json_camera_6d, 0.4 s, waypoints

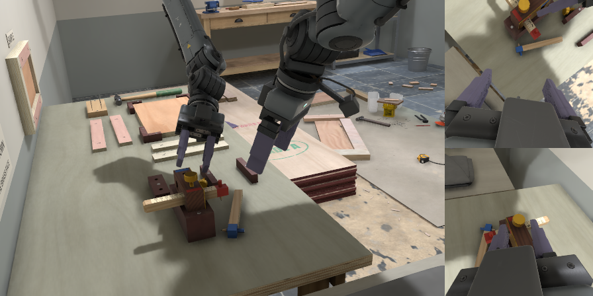R -58 27 848, -11 81 -58, -96 -22 -14, 41. L 81 7 727, -26 81 53, 50 -36 79, 94. Base. Camera 482, -6 -92 -38
{"right": {"position": [-0.058, 0.027, 0.848], "rotation": [0.240, -0.549, -0.801, -0.965, -0.225, -0.135], "gripper": 0.041}, "left": {"position": [0.081, 0.007, 0.727], "rotation": [-0.826, -0.469, 0.311, 0.501, -0.361, 0.786], "gripper": 0.094}, "base": [0.000, 0.000, 0.000]}

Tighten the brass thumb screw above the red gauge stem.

{"right": {"position": [-0.058, 0.022, 0.844], "rotation": [0.794, -0.204, -0.572, -0.602, -0.390, -0.696], "gripper": 0.041}, "left": {"position": [0.081, 0.008, 0.728], "rotation": [-0.827, -0.469, 0.311, 0.501, -0.362, 0.786], "gripper": 0.094}, "base": [0.000, 0.000, 0.000]}
